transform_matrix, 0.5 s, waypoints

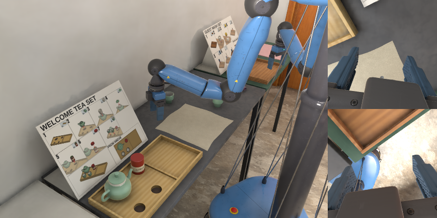R 401 -361 121, 4 -2 -100, 0 -100 2, 94. L 328 498 106, -1 1 -100, 99 -15 -1, 74. Base. Camera -683 1070 863, 72 -44 -54, -51 -86 1
right matrix: 0.999 0.000 0.039 0.401 0.001 -1.000 -0.020 -0.361 0.039 0.020 -0.999 0.121; gripper: 0.094
left matrix: 0.152 0.988 -0.005 0.328 0.988 -0.152 0.014 0.498 0.013 -0.007 -1.000 0.106; gripper: 0.074
base: 0.000 0.000 0.000

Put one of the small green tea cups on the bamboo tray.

right matrix: 0.999 0.000 0.039 0.401 0.001 -1.000 -0.019 -0.361 0.039 0.019 -0.999 0.121
left matrix: 0.379 0.926 0.001 0.463 0.925 -0.379 0.009 0.362 0.009 -0.003 -1.000 0.093
